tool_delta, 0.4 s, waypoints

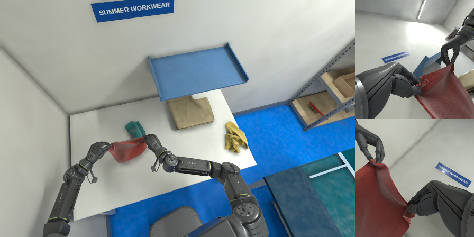R -123 936 361, -48 69 55, -45 -73 52, 0, tips 14 32 106, 18 43 106, 6 43 106, -10 38 102, -24 40 92. L -302 920 313, 46 58 67, -33 81 -48, 0, tips 13 -31 106, 19 -44 106, 2 -41 106, -10 -39 102, -23 -40 91. Base. Camera 1214, 5 88 47, 100 -6 0

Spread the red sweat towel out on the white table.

R523433496501499501500t504537480i497480490m499490495r500500500l500500500 L544556497495492494500t505463479i496523489m502510494 B500500500
